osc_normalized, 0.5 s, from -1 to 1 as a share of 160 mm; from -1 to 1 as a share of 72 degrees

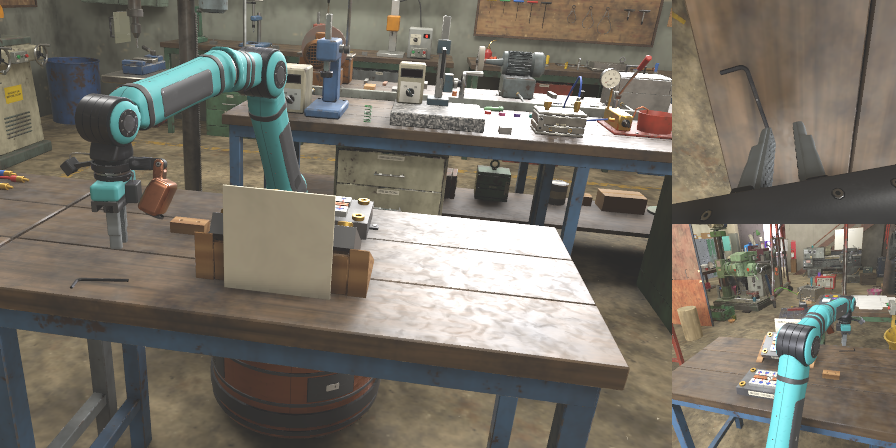R 848 -18 73, 0 0 -100, -93 -36 0, 20. Base. Camera 1677 691 524, -88 -30 -36, -34 94 5

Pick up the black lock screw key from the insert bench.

[0.128, -0.044, -0.123, 0.002, 0.004, 0.007, 0.63, 0.000, 0.000, 0.000]
